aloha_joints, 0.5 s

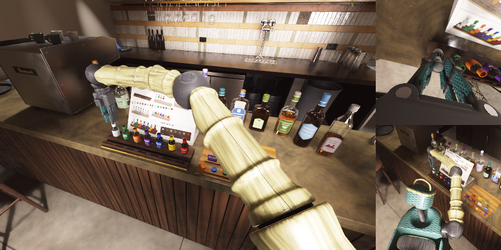R joints 104 -3 70 48 114 85 -98, 922 171 147, -1 0 -100, -57 -82 1, 21. Torso joints 672. Base. Head -16 36. Camera 134 -24 616, 78 -22 -59, -27 -96 0
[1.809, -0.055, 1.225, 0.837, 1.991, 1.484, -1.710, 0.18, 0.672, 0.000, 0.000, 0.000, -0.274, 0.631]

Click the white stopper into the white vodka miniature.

[1.796, -0.054, 1.220, 0.841, 1.984, 1.471, -1.707, 0.11, 0.672, 0.000, 0.000, 0.000, -0.273, 0.631]
